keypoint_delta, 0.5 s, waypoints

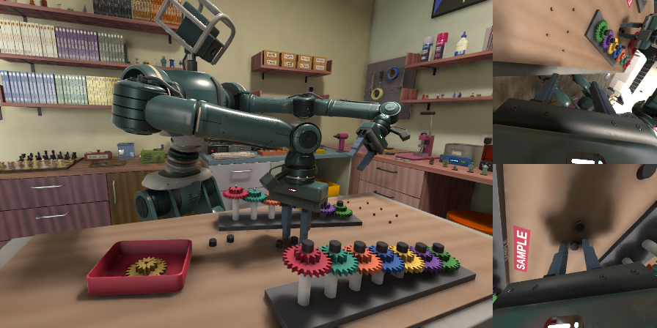R 109 251 468, 0 100 1, -79 0 61, 29. L 364 142 766, -59 74 -31, -66 -67 -33, 60. Base. Camera 278, 0 20 98, 100 -2 0

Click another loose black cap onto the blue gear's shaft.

R499506500478500517524500481 L500500500500500500500500500 B500500500
